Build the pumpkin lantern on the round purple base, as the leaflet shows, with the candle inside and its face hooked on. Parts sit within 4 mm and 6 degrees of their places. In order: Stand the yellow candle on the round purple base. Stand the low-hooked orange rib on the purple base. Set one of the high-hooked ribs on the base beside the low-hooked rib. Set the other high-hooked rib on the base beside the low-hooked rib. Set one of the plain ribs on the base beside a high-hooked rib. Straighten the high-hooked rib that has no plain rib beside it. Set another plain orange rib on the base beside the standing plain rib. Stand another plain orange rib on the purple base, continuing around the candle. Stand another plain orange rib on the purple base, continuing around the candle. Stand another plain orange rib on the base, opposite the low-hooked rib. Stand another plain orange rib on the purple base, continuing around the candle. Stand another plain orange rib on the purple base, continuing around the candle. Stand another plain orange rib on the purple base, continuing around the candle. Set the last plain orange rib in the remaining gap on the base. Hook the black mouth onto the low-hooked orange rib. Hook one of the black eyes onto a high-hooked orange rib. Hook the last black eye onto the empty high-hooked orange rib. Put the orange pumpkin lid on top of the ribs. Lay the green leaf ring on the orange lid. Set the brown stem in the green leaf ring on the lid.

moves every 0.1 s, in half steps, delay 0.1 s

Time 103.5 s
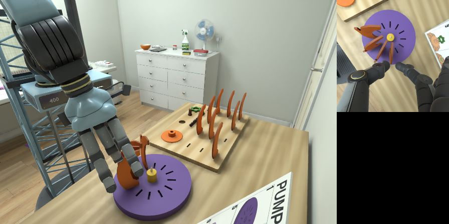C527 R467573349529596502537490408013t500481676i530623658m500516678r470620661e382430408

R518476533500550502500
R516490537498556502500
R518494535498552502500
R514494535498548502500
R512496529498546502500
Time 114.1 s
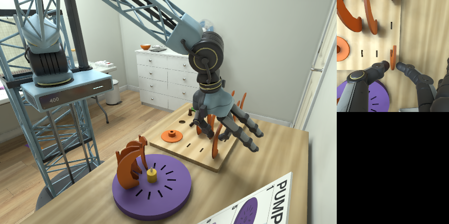C527 R540586382521596516582491443015t500480676i530624657m500518678r470625657e426461388

hold
hold
Rt500504500m500497500
Rt500505500m500495500
Rt500505500
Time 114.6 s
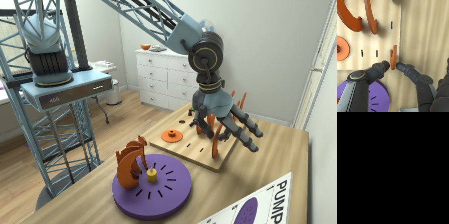C527 R539586382521597516582491443011t500482676i530624657m500516678r470625657e426461388

Rt500505500m500495500
Rt500505500m500495500
Rt500505500m500495500
Rt500502499m500496498
Rt500507496i500496504m500488494r500495504
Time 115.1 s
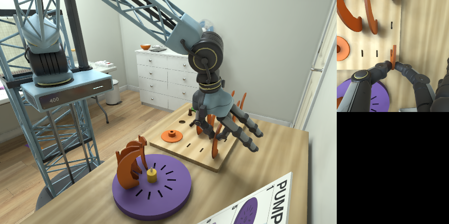C527 R539586382521597516582491443002t500487676i530624657m500512679r470625657e426461388

Rt500512494i500493506m500480490r500493506
Rt500514493i500493506m500478489r500493506
R500494500i500492506r500492506
R500482500t500514494i500492506r500492506
R500470498i500492506r500492506
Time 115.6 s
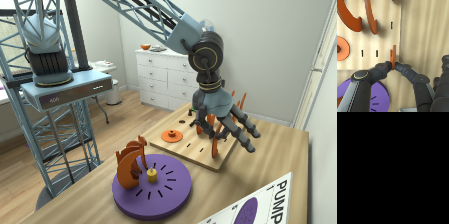C527 R539584382521597516582491443000t500488675i530614665m500510677r470614665e426460388

R496460494i500492505r500492505e484488501
R487462477i500492505r500492505
R475472454i500492505r500492505
R462484431i500492505r500492505
R451490415
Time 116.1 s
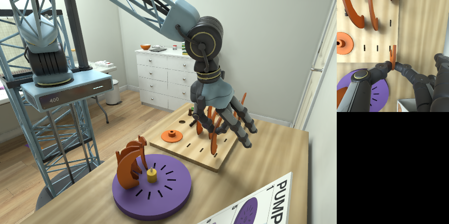C527 R535577374521597515582491443000t500488675i530602673m500510677r470602673e420458386

R444492406
R440490404e450506467
R432490411e446504468
R421490421e439496476
R410490436e435486486
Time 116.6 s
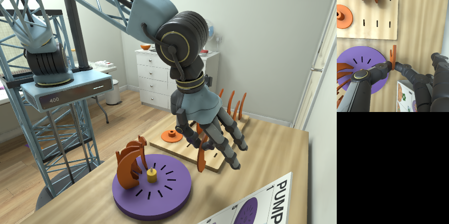C527 R519574352521596516582491443000t500488675i530599675m500510677r470599675e406458379

R403490450e428478493
R396490461e424472501
R391490475e421468509
R391492485e423466515
R392494491e425466519
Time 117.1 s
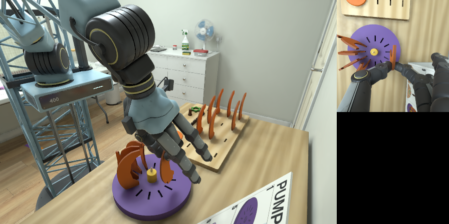C527 R492572343522596515582491443000t500488675i530599675m500510677r470599675e387451380

R404506492e437476514
R426524493e456492503
R456536495
R480538497
R492526499
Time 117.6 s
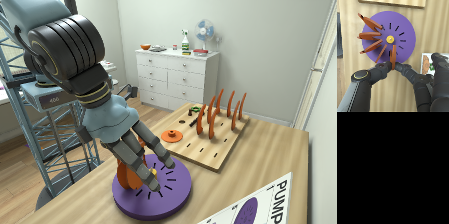C527 R476578341521596515582491443000t500488675i530599675m500510677r470599675e377449380

hold
hold
hold
R502502500
R502506498
R502510498
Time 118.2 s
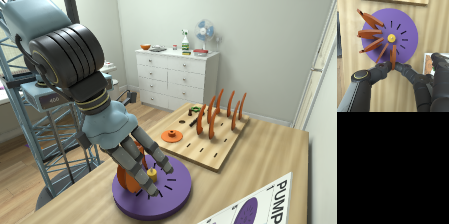C527 R476579341521597515582491443000t500488675i530599675m500510677r470599675e378450379

R500510500502500500500
R500510502
R500510500
R500510500
R500510500
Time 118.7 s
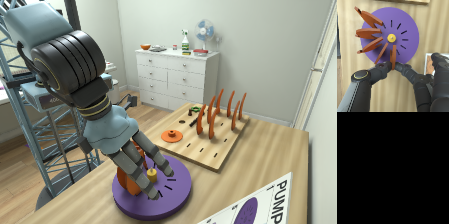C527 R476582341521596516582492443000t500488675i530599675m500510677r470599675e378452378

R500510500
R500510500
R500510500
R500510502
R500508500
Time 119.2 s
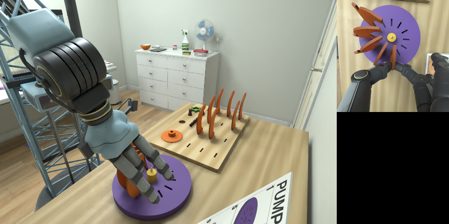C527 R476585341521596516582492443000t500488675i530599675m500510677r470599675e379453377

R500500500
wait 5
Rt500512495m500481491
Rt500505498m500492497
Rt500499500m500500501
Rm500501500
Rt500499500
Rt500499500m500500499
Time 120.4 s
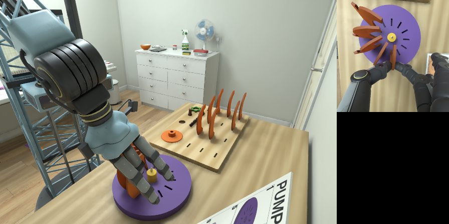C527 R476585341521596516582492443003t500486676i530599675m500512678r470599675e379453377

Rt500498499m500502499
Rt500496499m500503499
Rm500503500
Rt500497500i500508495r500508495
Rt500498501i500515491r500515491
R498494500i500516490m500501501r500516490
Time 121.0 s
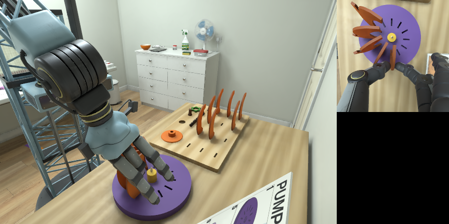C527 R476585341521596516582492443010t500482675i530603673m500515677r470603673e379453377

R498488498i500514490r500514490
R496482496i500508493r500509493
R496478494i500505496m500501500r500508493
R496462494i500505496r500506495
R496444494
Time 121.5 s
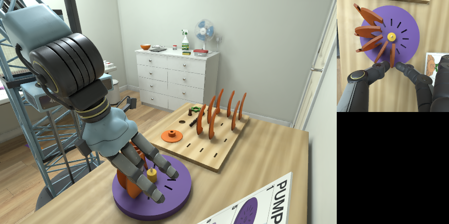C527 R475581340521596516582492443012t500481676i530618663m500517678r470621660e378451379

R505438508i500505496r500504496
R518446527i500504496r500502498
R542464559
R559482582i500504497r500503497e530478530
R568494597500500500500i500505496e538482529
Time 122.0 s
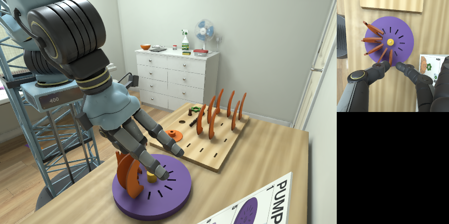C527 R481569347521596516582492443013t500481676i530621660m500517678r470622659e380444387

R568498599i500503497e542482529
R570498601e546484531
R569498603e548486529
R570498601500500500500i500503497e548490529
R570496599e550490529
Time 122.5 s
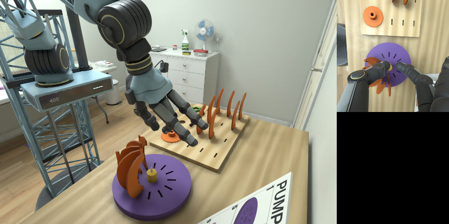C527 R498568373521597516582492443013t500481676i530622660m500517678r470622659e392440394

R570498601e552494529
R570498601e552496529
R568498601e554498530
R570496599e556498532
R570496599e556500532
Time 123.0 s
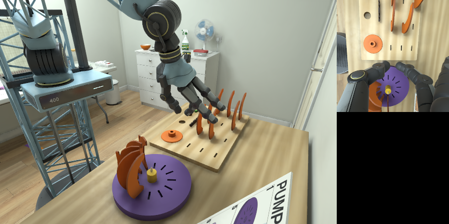C527 R516568398521597516582492443013t500481676i530622659m500517678r470622659e407439402

R568498599e556504532
R559510584e554510526
R546526567e551514515
R529536540e538516504
R513534519498500498500e524514498
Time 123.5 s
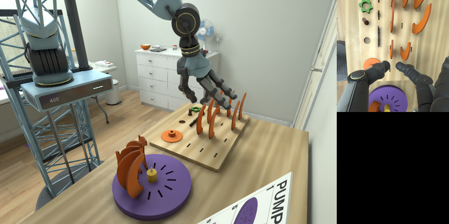C527 R531571419521597516582492443013t500481676i530622659m500517678r470622659e420442408

R502522504e510508495
Re502504496
hold
hold
hold
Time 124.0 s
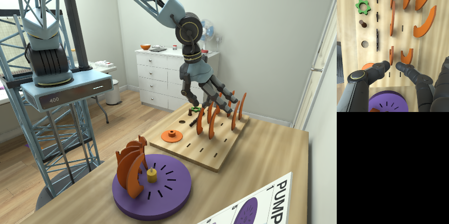C527 R532574420521597515582491443013t500481676i530622659m500517678r470622659e421443407

R500512498t500499500m500501500
R500524498
R500540500
R500544500t500499500
R498542500
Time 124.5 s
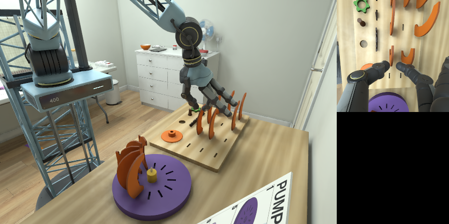C527 R532580420521597515582491443014t500480676i530622659m500518678r470622659e424446405

R500532500
R500516500500500500500
R500504500
hold
hold
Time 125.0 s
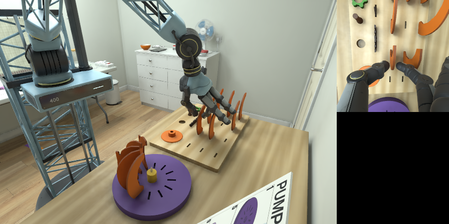C527 R532585420521597515582491443015t500480676i530622659m500518678r470622659e426447405

R500500500
Rt500503500i500502498m500496500r500503498
Rt500505500m500495500
Rm500495500
Rt500505500m500495500
Rt500505500m500495500
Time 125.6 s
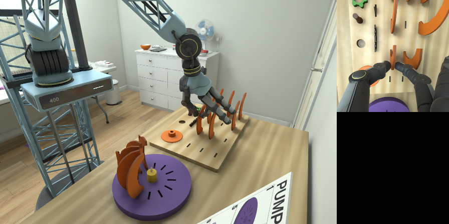C527 R532586420521597515582491443005t500484676i530621660m500513678r470624657e426447405

Rt500505500m500495500
Rt500502499m500495498
Rt500507496i500500499m500487493r500495504
Rt500512494i500496503m500479489r500493506
Rt500514493i500493505m500478488r500492506
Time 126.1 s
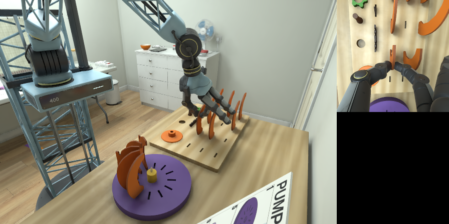C527 R532586420521597515582491443000t500487675i530617663m500510678r470621660e426447405

R500494500t500514494i500494504m500478489r500492506
R500482500i500497502r500492506
R498468498i500499500r500492505
R495458492500498500500r500492505
R486460475500496500500i500502498r500492505
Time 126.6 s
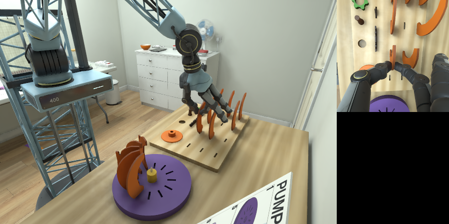C527 R531580420521597515582491443000t500487675i530604673m500509677r470608669e423445406

R473470450502492500500r500492505
R461480425502486502500r500492504
R452484409500482500500r500491504
R446486402500482500500e441510446
R444486400500482500500
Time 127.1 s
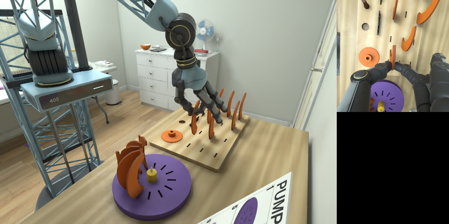C527 R521574402519597517588491453000t500487675i530602674m500509677r470596675e411445397

R445488396502482500500
R446488398500482502500
R444486400500482502500
R444486400500482500500
R444486398500482500500e451522457
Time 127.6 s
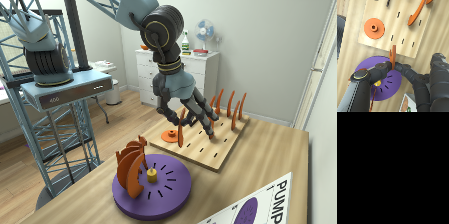C527 R507571376516596521594491468000t500487675i530602674m500509677r470595675e398448386

R446484398500482500500e455524459
R446486400500482502500e458526461
R446486400500482502500
R446492400500482500500
R450504405500484500500
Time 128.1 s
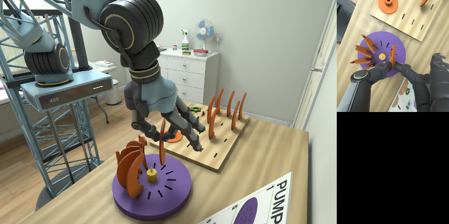C527 R493567350513596523598491484000t500487675i530602674m500509677r470595675e387455376

R457524421500486502500
R470550444498490502500
R484558469
R493548488e499526478
R498528498500500500500e499516486
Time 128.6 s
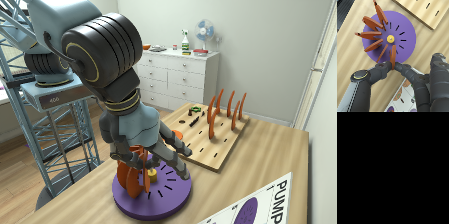C527 R486578337510597524599491491000t500487675i530602674m500509677r470595675e385463368

hold
hold
hold
R500500500
hold
R502504502
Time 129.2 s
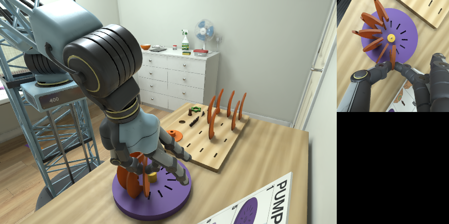C527 R486579337511597524599491491000t500487675i530602674m500509677r470595675e385464367

R502508502
R502512502
R502510500
R500510500
R500510500
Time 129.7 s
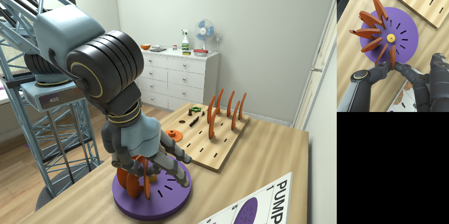C527 R487582337511597524599491491000t500487675i530602674m500509677r470595675e386465367

R500510502
R500508502
R500508500
R500510500
R500510500
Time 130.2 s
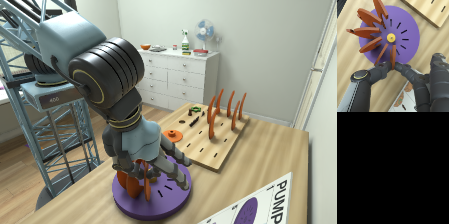C527 R487584338511597524599491491000t500487675i530602674m500509677r470595675e386466366

R500510500
hold
R500500500
hold
hold
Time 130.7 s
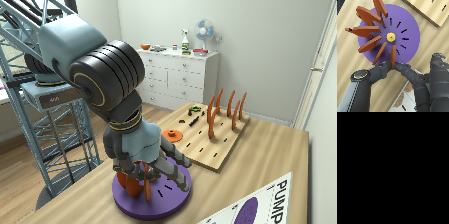C527 R487585338511597524599491491000t500487675i530602674m500509677r470595675e386466366

hold
hold
hold
hold
hold
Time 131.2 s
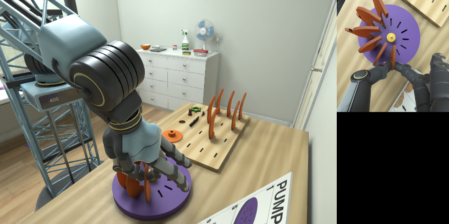C527 R487585338511597524599491491000t500487675i530602674m500509677r470595675e386466366

Rt500509496i500504498m500486494
Rt500502499i500501499m500496499
Rt500499500i500499500m500501500
Ri500499501
Rt500499500
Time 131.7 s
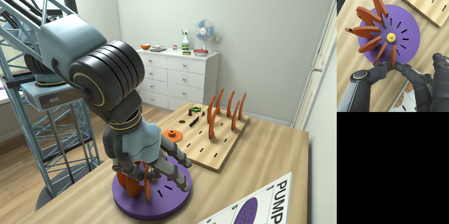C527 R487585338511597524599491491003t500486675i530602674m500512678r470595675e386466366

Rt500499500m500500499
Rt500496500i500503498m500504500r500505498
Rt500495500i500504498m500505500
Rt500496500i500505497r500506497
Rt500499500i500511492r500514492
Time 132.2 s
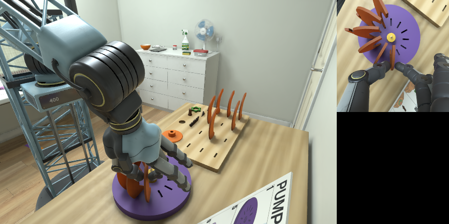C527 R487585338511597524599491491011t500481675i530607671m500516678r470600673e386466366

R500498500i500507495r500516490
R498492498i500513490r500515490
R498486496i500510492r500512492
R498482494t500500501r500508494
R500476494i500505496r500506495
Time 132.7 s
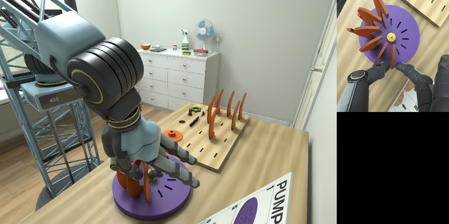C527 R486583337511597524599491491012t500482675i530616664m500517678r470621660e386465366

R501460492i500505496
R502444496i500505496
R509442509500502500500i500505495
R522452528500504500500i500505496
R541470555500510500500
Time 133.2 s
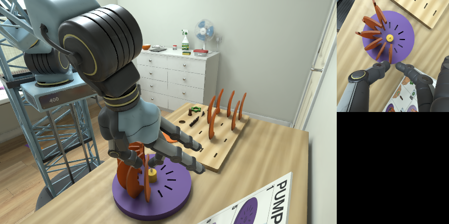C527 R488571338511597523599491490012t500481676i530620661m500517678r470624657e386460371

R555488578500514500500e528476526
R564498590500518500500i500504496e536478528
R568502593500518500500e542480529
R568504595500518500500
R568504597500518500500i500504496
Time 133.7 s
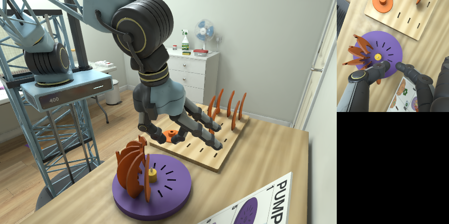C527 R504569360514597521597491475012t500481676i530622660m500517678r470624657e395454379

R568504593500518500500i500503497
R568502593500518500500
R568504593500518498500e550488535
R568502595500518498500e550490535
R568502595500518498500i500503497
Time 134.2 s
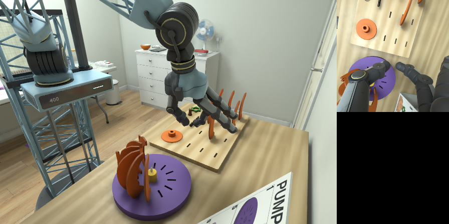C527 R522571383517597519591492460012t500481676i530621660m500517678r470624657e409450388

R568502595500520500500
R568504595500520500500
R566502590500518498500i500503497
R559502578500514498500
R544506561500512500500i500503497e538504529
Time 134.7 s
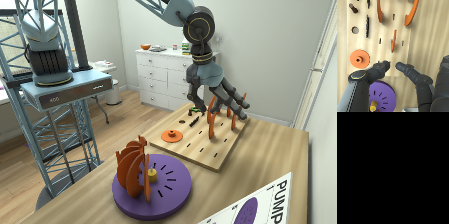C527 R539571406520597516584492446012t500481676i530619662m500517678r470624657e424448400

R528514538i500503497
R511518517500504498500i500503497
R504510506i500503497
hold
R500500500i500505496
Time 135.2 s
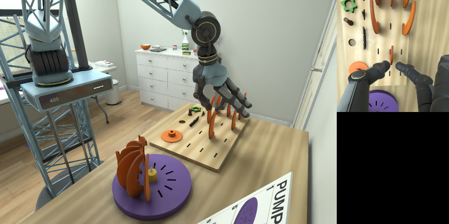C527 R543574412521597515582491443012t500481676i530616665m500517678r470624657e428450402

hold
Ri500505496
Ri500505496
R498502500t500498499i500504496m500501500
R498512500
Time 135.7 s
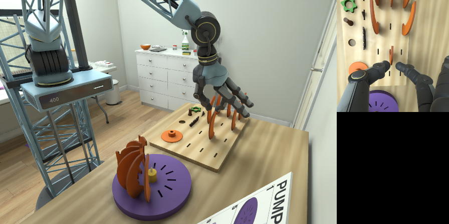C527 R542574411521596516582491443012t500481676i530622660m500517678r470624657e428450402

R500526500i500504496
R500542500t500499500m500501500
R500548500
R500542500
R500528500
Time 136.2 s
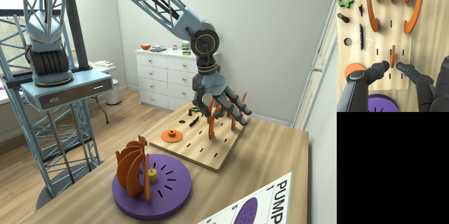C527 R542584411521596516582492443015t500480676i530621660m500518678r470624657e431453400

R500514500
hold
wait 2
Ri500503497
Rt500503500m500496500
Rt500504500
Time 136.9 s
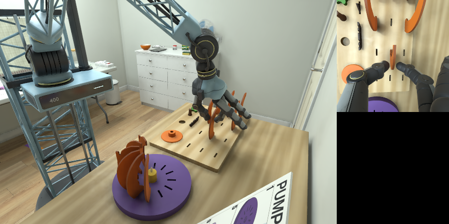C527 R542585411521596516582491443014t500480676i530621661m500517678r470624657e432454400

Rt500504500i500504496m500495500
Rt500504500m500495500
Rt500504500m500495500
Rt500504500m500495500
Rt500504500m500498500
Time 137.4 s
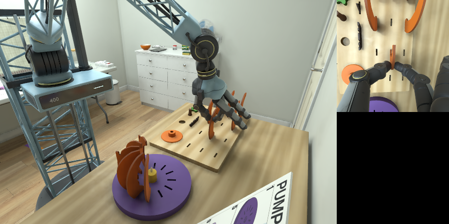C527 R542585411521596516582491443002t500485676i530620661m500511679r470624657e432454400

Rt500503499i500504496m500494497r500499501
Rt500508496i500501499m500485493r500494505
Rt500513493i500497503m500477488r500493506
R498492500i500494505r500492506
R498480500t500514494i500493505m500478489r500492506
R498466498i500493505r500492506
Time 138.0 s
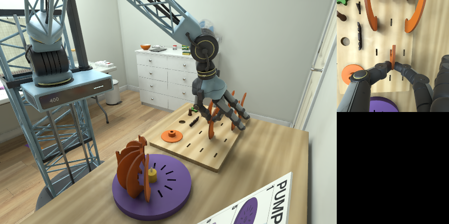C527 R542584411521596516582491443000t500487675i530615665m500509677r470616664e431453400

R497458492500496500500r500492505
R484464473500488500500i500495503r500492505
R469478450500480500500i500495503r500492505e464504462
R455492427500472500500i500495503r500492505e456516441
R448498412502466502500i500495503r500492504
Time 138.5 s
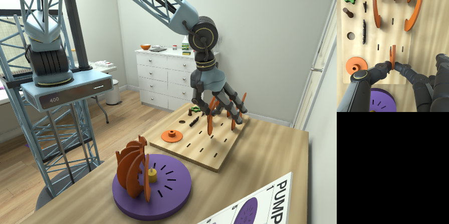C527 R538577405520597517587491451000t500487675i530606671m500509677r470604672e423452395

R442498406502462502500
R440498404502460500500r500495502
R442498404500460500500
R442498406500460500500
R442498406500460502500e457534449
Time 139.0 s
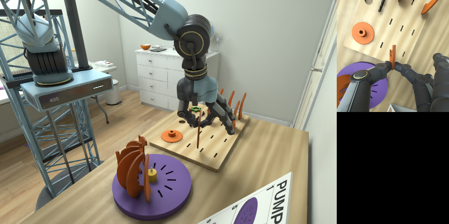C527 R523576381513596523598491483000t500487675i530602673m500509677r470596675e411459380

R440498406500460502500e459538449
R442498402500460502500
R444496404500462500500
R442498406500462500500
R442498408500462500500
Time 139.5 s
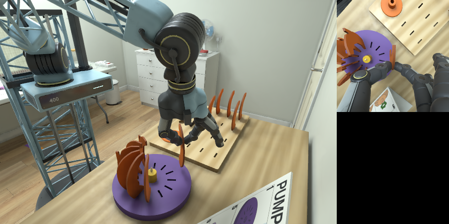C527 R508575357504596526598491518000t500487675i530602673m500509677r470596676e401468369

R449502419498464502500e480532471
R458504431498470502500
R473512456500480502500
R485520477
R496520494
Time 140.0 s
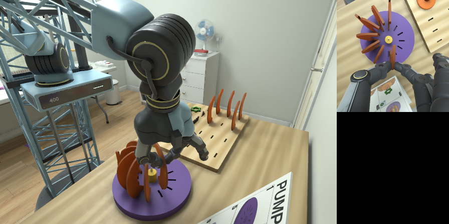C527 R497577340497596526590491542000t500487675i530602673m500509677r470596676e398475363

R500510500498500500500
R500500500
hold
hold
hold
